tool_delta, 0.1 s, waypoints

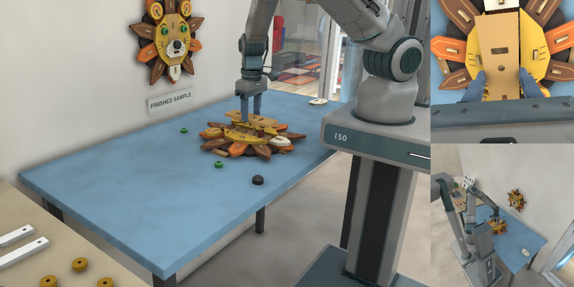R 112 397 1163, 1 100 2, -66 2 -75, 54. Base. Camera 1302, 0 39 92, 100 1 0

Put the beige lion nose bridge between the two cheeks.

R506507504499501499490 B500500499
